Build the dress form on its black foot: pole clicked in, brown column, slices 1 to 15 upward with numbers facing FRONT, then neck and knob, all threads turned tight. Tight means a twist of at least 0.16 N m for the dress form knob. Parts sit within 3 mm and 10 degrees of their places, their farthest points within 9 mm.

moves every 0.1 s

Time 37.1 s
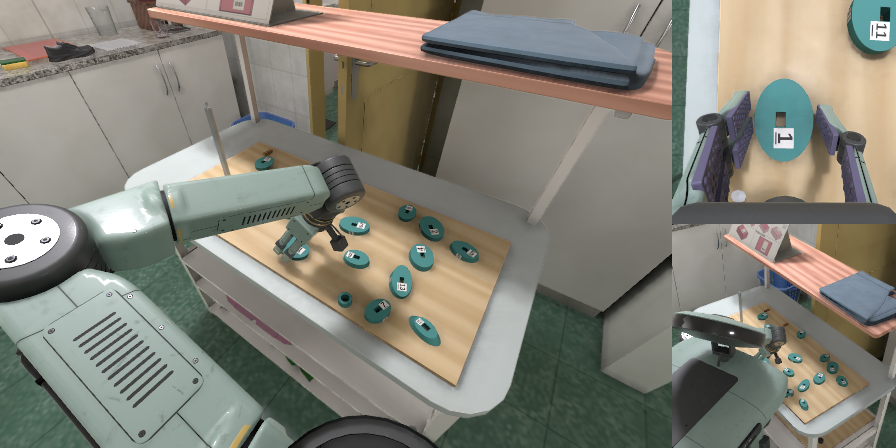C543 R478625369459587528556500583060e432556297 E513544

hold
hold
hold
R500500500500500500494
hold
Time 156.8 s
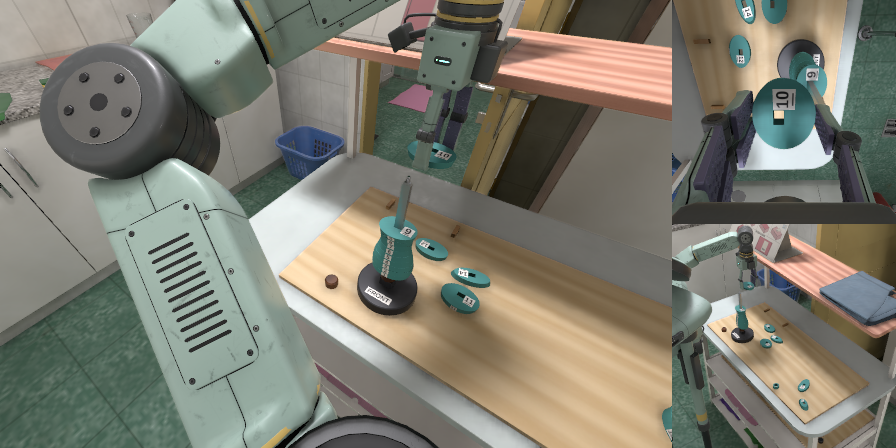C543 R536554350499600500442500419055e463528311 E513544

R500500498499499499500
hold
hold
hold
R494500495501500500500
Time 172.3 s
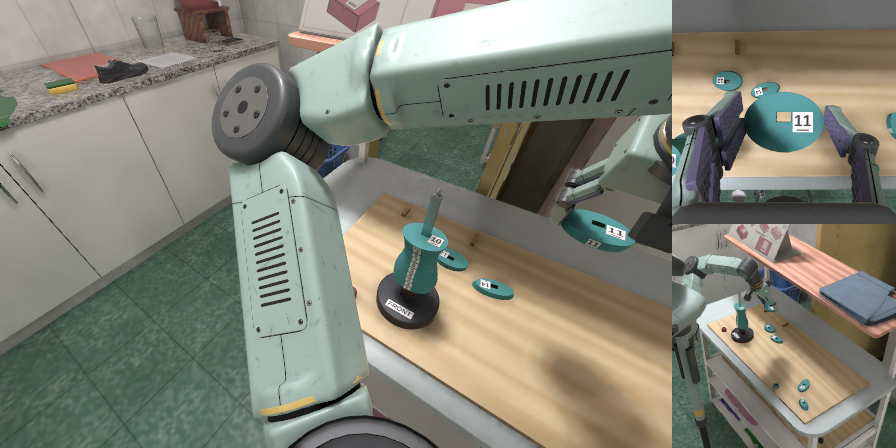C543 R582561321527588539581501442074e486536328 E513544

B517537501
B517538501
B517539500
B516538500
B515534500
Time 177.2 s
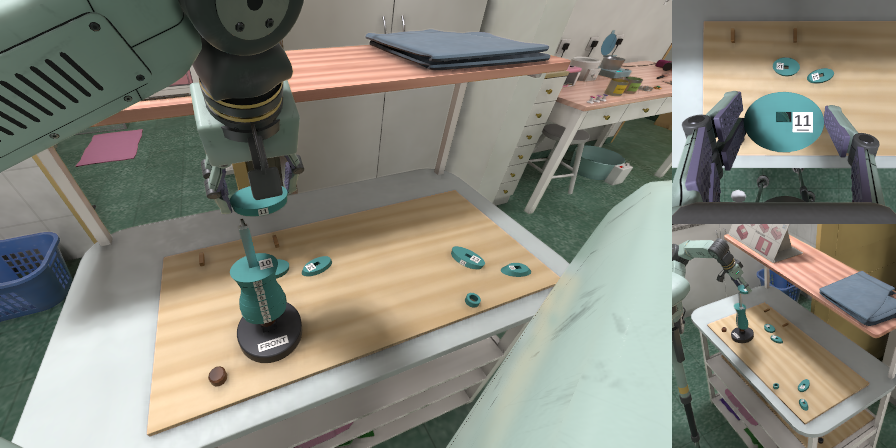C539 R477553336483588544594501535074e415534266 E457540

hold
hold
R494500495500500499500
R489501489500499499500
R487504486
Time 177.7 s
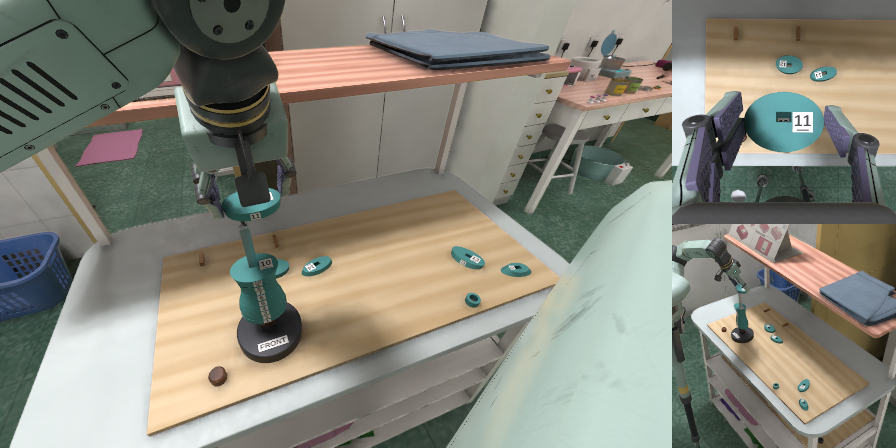C539 R474553332484588544593500536074e414536264 E457540

R488507487499499500500
R493509493
R497510498
R500510500
R500511500
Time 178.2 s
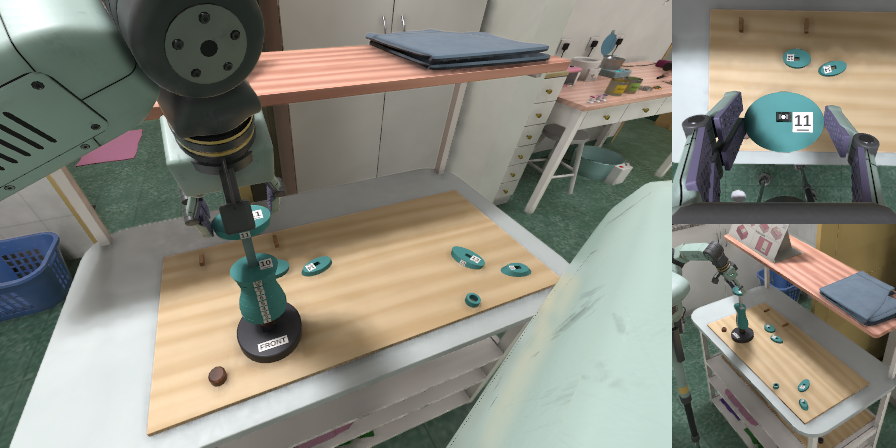C539 R471558330483589543593500536074e411540260 E457540

R500511500
R500512500
R500521500
R500530500
R500533500
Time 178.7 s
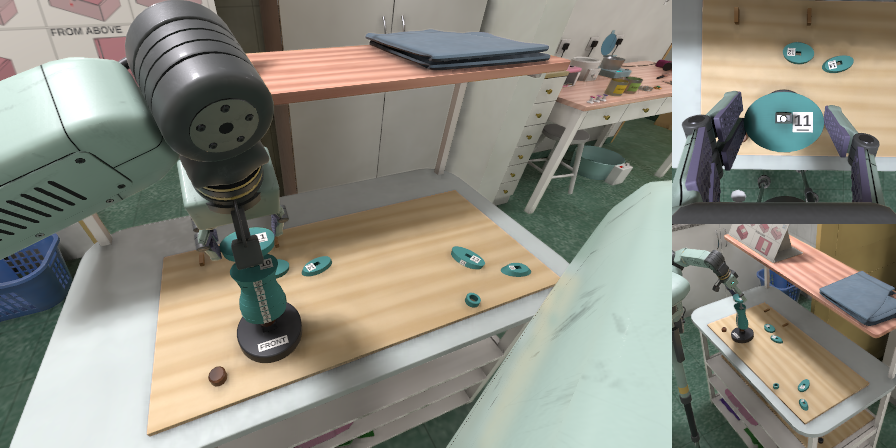C539 R471570330483589543593500536074e409545260 E457540

R500531500
R500522500
R500513500
hold
R500501500
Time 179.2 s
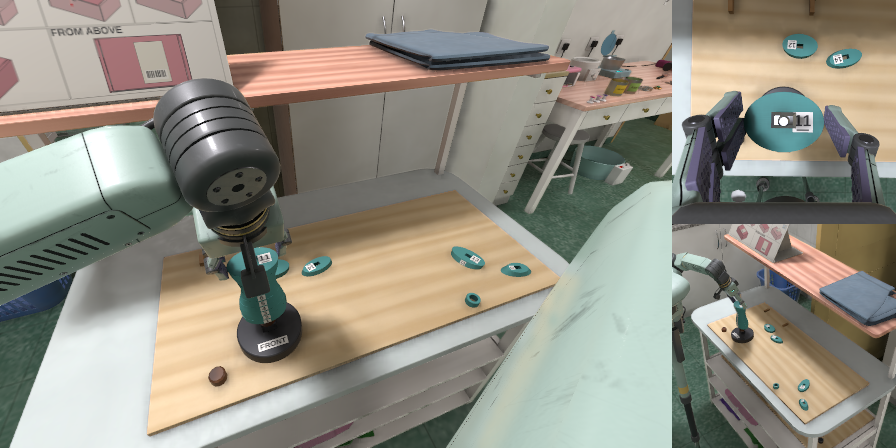C539 R471578330483589543593500536074e407549259 E457540

R500501500
hold
R500501500500500500515
hold
hold
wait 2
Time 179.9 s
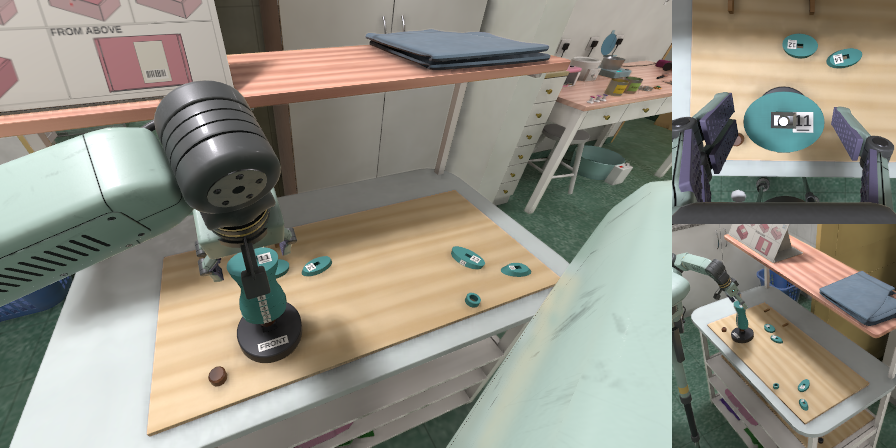C539 R471579330483589543593500536089e407549259 E457540

hold
R501499499
R502495495
R503491492
R503489492499498500500
R502490497498496500500
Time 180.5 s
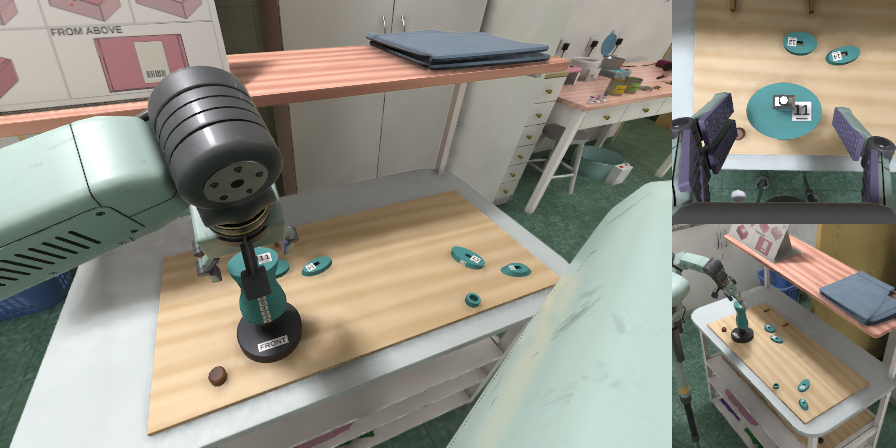C539 R472575327483589542593500538089e407547258 E457540

R499492514495494501500
R495494532491492503500
R495498545491493504500
R497502551493494505500
R501507551495494506500
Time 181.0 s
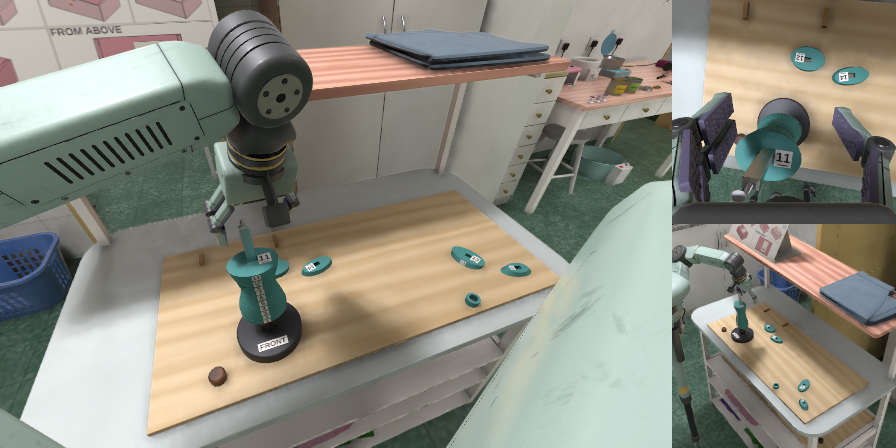C539 R470573345474593527587511548089e417536273 E457540

R505512549497494507500e527493546
R509520546499494506500e522512551
R512529541500495504500e519519546
R510539531501498500500e509521530
R507545519502502496500
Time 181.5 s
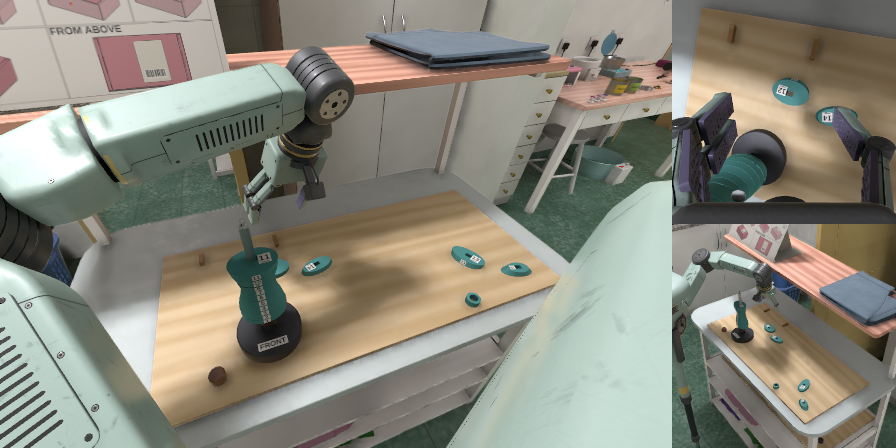C539 R475586367465591520581519555089e428540297 E457540

R500547509499507492500
R493544502496510488500
R488538499494512487500e477529486
R487532498492512488500e481526487
R487528499491511490500e486526492
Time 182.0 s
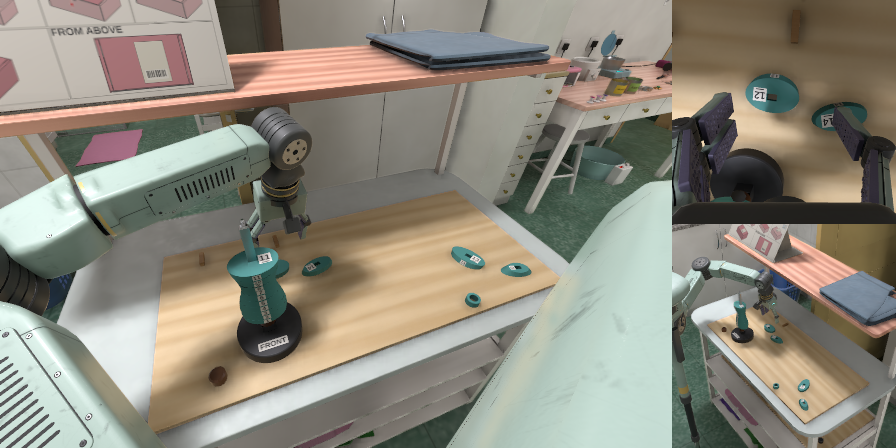C539 R471608369486598516592506539089e418556293 E457540

R486527500490509491500
R488524500490506492500
R492519500491503494500
R496513500494501497500
R499507500
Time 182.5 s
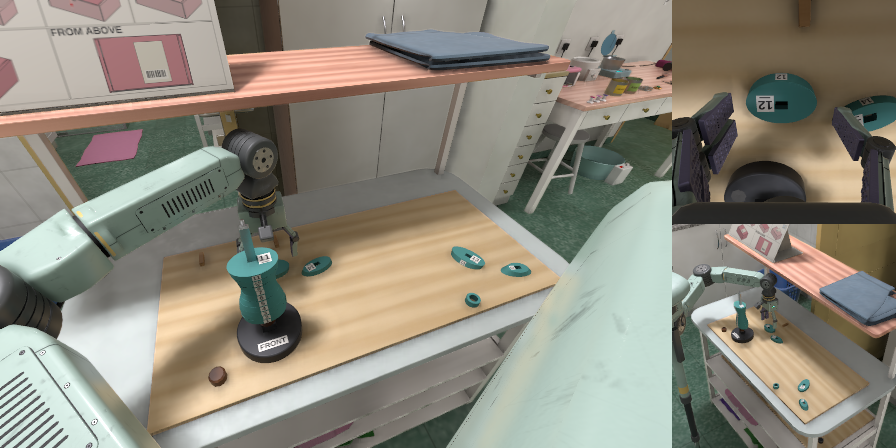C539 R466619369500600501596499529089e415566294 E457540

R500502500
hold
hold
R498505500499500500500
R498511500
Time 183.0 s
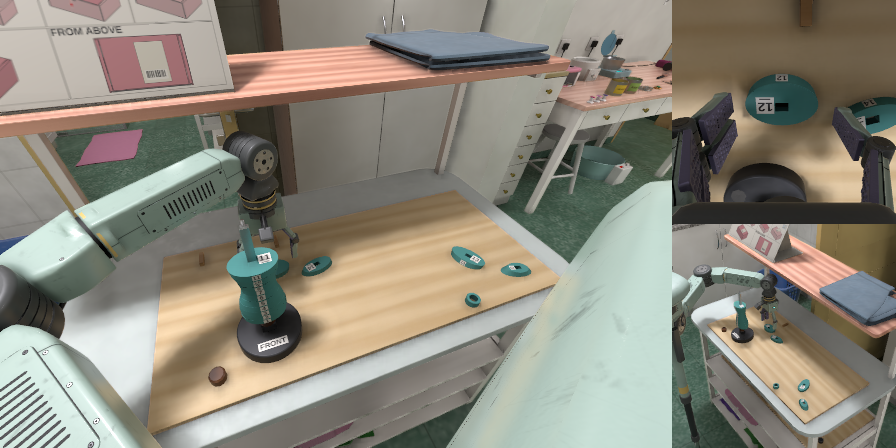C539 R465621369500600500596500529089e415566294 E457540

R499516500
R499516500500499501495
R500512500
R500507500500500500500
R500503500
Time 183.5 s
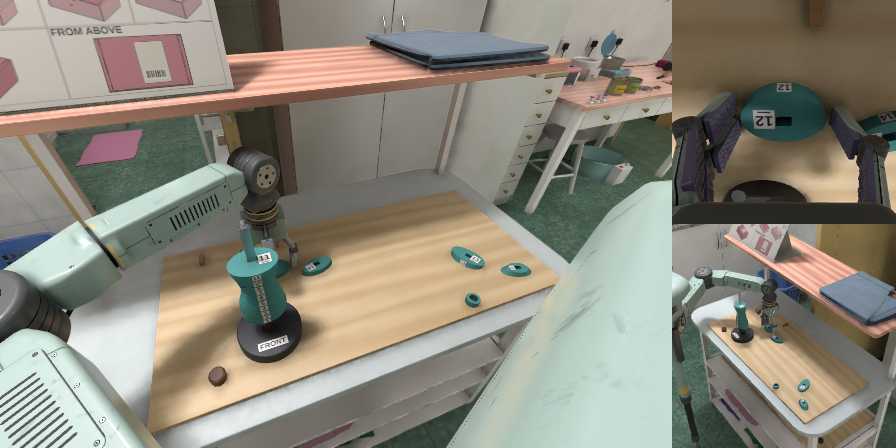C539 R465628369500600499595500530084e415570294 E457540

hold
R500500500500500500488
hold
hold
hold
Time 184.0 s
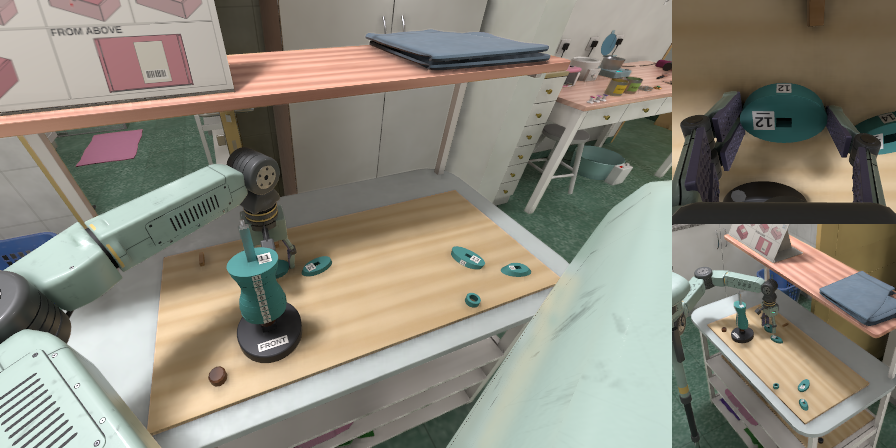C539 R465628369500600499595500530075e415570294 E457540

R500500500500500500495
hold
hold
R500493500
R501486499500499500500
